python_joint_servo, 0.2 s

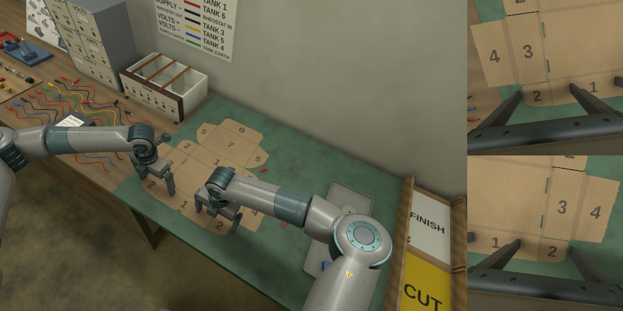R joints 99 18 -107 104 -85 73 -88, 556 -17 874, 0 2 -100, -14 -99 -2, 128. L joints 87 45 -91 105 88 -86 52, 593 239 875, 0 -3 -100, -14 -99 3, 128. Torso joints 653. Base. Camera 244 -118 1687, 59 14 -80, 36 -93 10
right.servo_j([1.721, 0.317, -1.864, 1.812, -1.492, 1.276, -1.535])
right.gripper.move(0.128)
left.servo_j([1.514, 0.794, -1.580, 1.839, 1.536, -1.504, 0.905])
left.gripper.move(0.128)
torso.move(0.653)
base.move(0.000, 0.000, 0.000)

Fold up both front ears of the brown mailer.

right.servo_j([1.721, 0.309, -1.851, 1.804, -1.486, 1.269, -1.533])
left.servo_j([1.517, 0.784, -1.571, 1.847, 1.548, -1.505, 0.921])
